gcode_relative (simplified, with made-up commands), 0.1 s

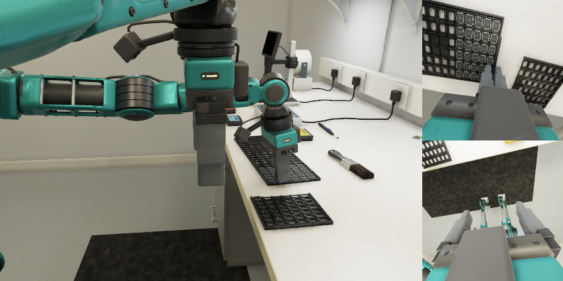R 475 -58 212, 0 0 -100, 0 -100 0, 94. L 675 241 25, 17 2 -99, 10 -100 0, 9. Camera 447 -430 376, 8 93 -36, 100 -9 0

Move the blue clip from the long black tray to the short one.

T1 G91 G1 X0.0 Y-0.1 Z0.0
T2 G91 G1 X-0.6 Y-1.4 Z0.5 A3.2 B-0.3 C0.0 S9.5
